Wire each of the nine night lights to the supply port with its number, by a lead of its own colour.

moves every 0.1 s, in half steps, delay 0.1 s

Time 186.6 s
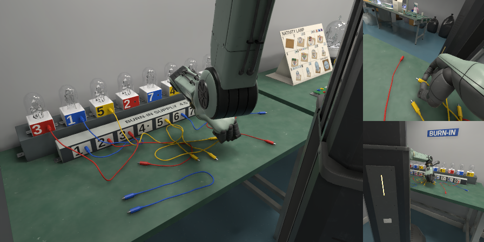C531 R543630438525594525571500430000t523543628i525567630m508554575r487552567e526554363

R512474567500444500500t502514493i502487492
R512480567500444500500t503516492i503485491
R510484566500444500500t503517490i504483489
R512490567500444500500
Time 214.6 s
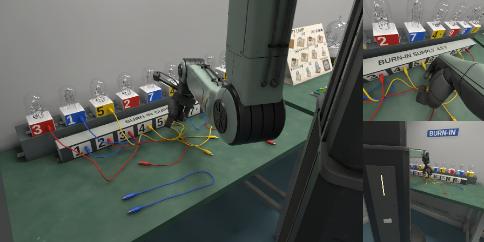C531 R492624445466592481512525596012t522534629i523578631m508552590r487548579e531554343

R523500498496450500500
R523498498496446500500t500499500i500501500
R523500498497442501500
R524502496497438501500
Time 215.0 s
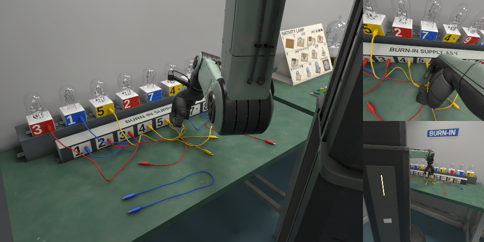C531 R497624444476591466476528593012t522534629i523579631m508552590r487548579e529555351

R525502495499434502500
R528502494502432504500
R529504492504430505500
R529506492503430507500
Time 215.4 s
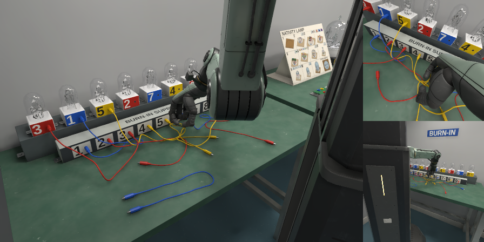C531 R504624442495591459429526565014t522534629i523579631m508553590r487548579e529554366

R529508492503430509500
R529510492502430511500
R530512491501432513500
R531512492499432516500
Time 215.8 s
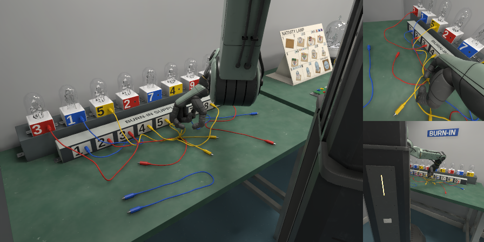C531 R511626441510592463404518519014t522533629i523579631m508553590r487548579e531552378

R529512492498436518500
R526512493495440518500
R522512495495452516500
R516508498496466509500
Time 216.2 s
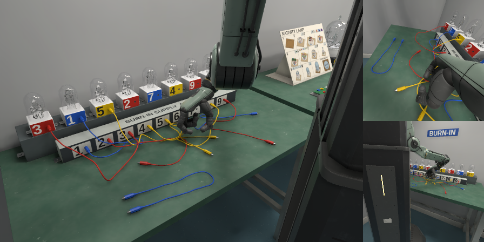C531 R517629439513593467403505477014t522533629i523579631m508553590r487548579e532548389

R508504498498480503500
hold
hold
R505508484500496500500
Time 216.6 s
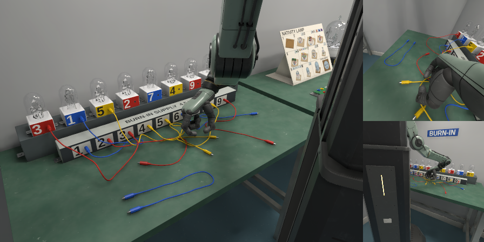C531 R519630439514593467408500461014t522533629i523579631m508553590r487548579e532546395

R513518468500492500500t500501500i500499500
R518524454500490500500
R518526450500488500500t500501499
R514530459500488500500
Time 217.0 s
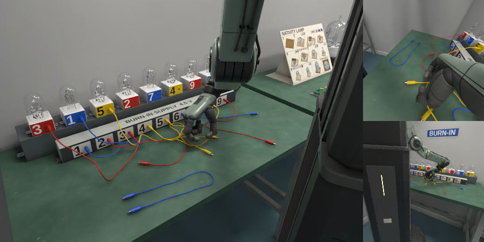C531 R522633433516593468410500456013t522534629i523579631m508553590r487548579e532548391

R510532473
R506528487500496500500
R502522497
R500512500
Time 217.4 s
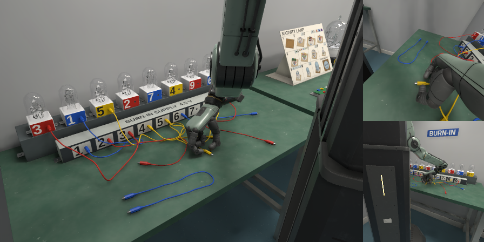C531 R525640426517593469413500451012t522535628i523578631m508553590r487548579e532549388

hold
Rt500502501i500496500
Rt500504501i501495500
Ri501495500
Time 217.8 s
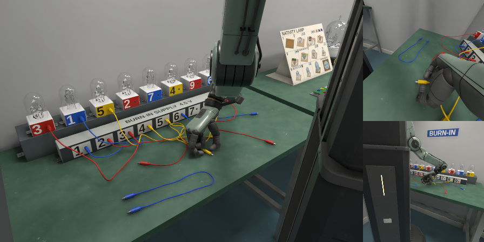C531 R525641426517593469413500450011t522535628i523577630m508553590r487548579e532548389

Ri501495500
Rt499502500i500495500
Rt499502500i500495500
Rt499503500i500495500
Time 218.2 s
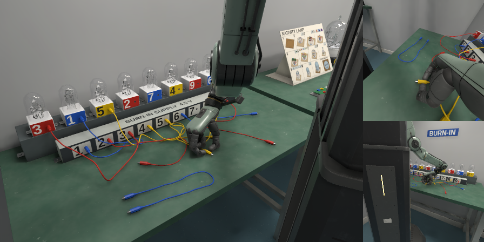C531 R525641426518594469413500450004t523538628i524570631m508553590r487548579e532548389

Rt500503500i501495500
Rt500502499i501497498
Rt501510495i502491494m500500497r500501497
Rt502517492i503485490m500499496r500500496
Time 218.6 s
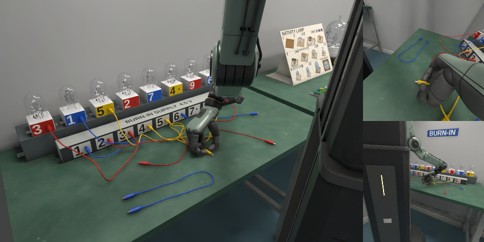C531 R525641426518593469413500450001t523540628i525566631m508553590r487548579e532548389

Rt502518491i503484490m500500496
Rt502519491i504483491m500500496r500500497
Ri503483490m500500496r500500497
Rt502519490m500500496r500500497
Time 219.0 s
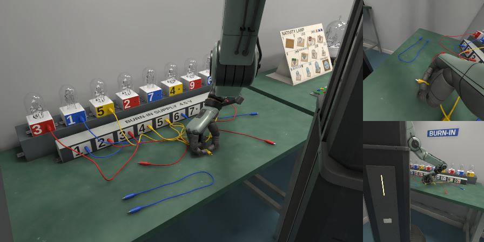C531 R525641426517593469413500450000t523541628i525565630m508552584r487549574e532548389

Rm500500496r500501497
Rm500500496r500501497
R500492500
R500474500m500501497r500501497
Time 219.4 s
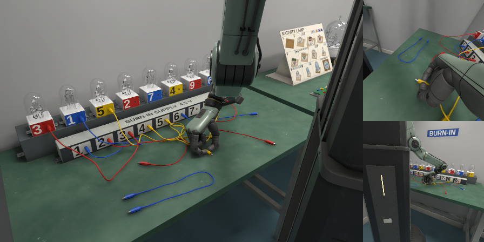C531 R525641426517593469413500450000t524541628i526565630m508552579r487549571e532548389

R500458504500506500500t501516492i502486492
R499450509500518500500t500511495i501490495m500501498r499501498
R499452521500532500500t501513493i502488493r499501498
R498462532500546500500t501516492i503486492m500501499
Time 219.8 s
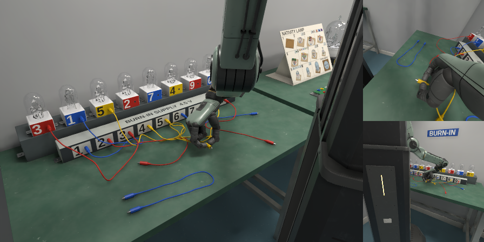C531 R524633427516594469410500456000t523542628i525565630m508554576r487551568e532550384

R499470538500556500500t501518490i503485490r500501500
R498472539500560500500t502519489i504483489
R497472538500560500500
R496474536502560501500
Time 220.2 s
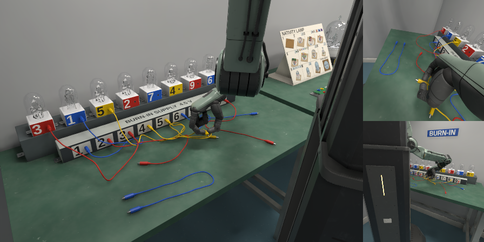C531 R523626435502594465400500495000t523542628i525565630m508554575r486552567e535551381

R497476534503560499500
R498474537503558499500
R496476536502558501500
R496480536503560499500
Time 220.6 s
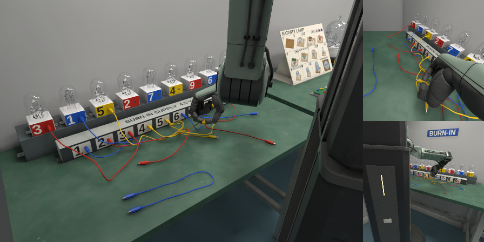C531 R522619445485594469411500545000t523542628i525565630m508554575r486552567e535553371

R496482536503560499500
R496482533501558498500
R496484533501558498500
R494488534503560499500
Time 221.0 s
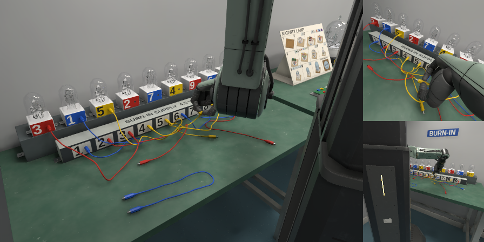C531 R520615453474594479440501580000t523542628i525565630m508554575r486552567e531554361

R494490534504560498500
R494490534502560497500
R493492533501556498500
R492496531501552498500
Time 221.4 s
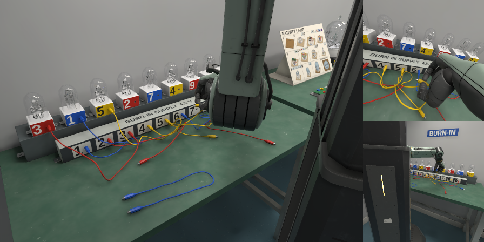C531 R519613460468594492476501597000t523542628i525565630m508554575r486552567e529555354

R494498527502550497500
R494498527502546497500
R494500525501544498500
R494500525500542500500
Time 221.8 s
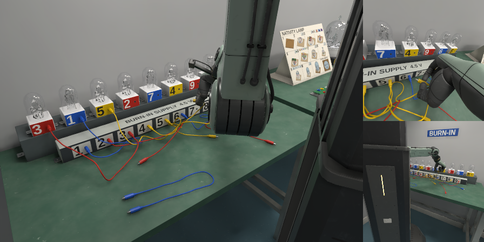C531 R518612468469595504514500599000t523542628i525565630m508554575r486552567e528555349

R494500525500542500500
R494500525499542497500
R494500525499542497500
R494498527500544500500
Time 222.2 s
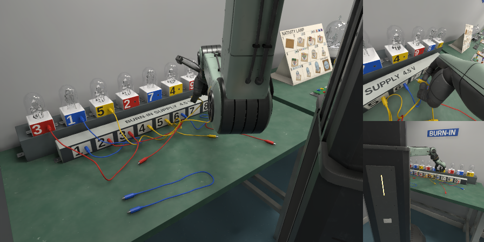C531 R517612474473595515549500587000t523542628i525565630m508554575r486552567e529555352

R493500529500546500500
R485504538498544499500
R475508550498542499500
R470508554501530498500
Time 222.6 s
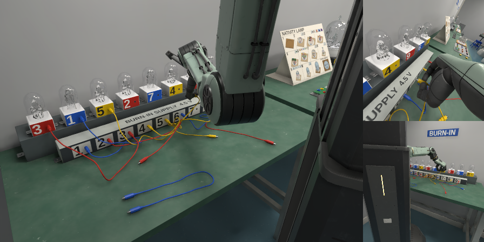C531 R515612481479595522572500569000t523542628i525565630m508554575r486552567e527555360

R466510552501516498500
R470512543
R477510533
R485506519
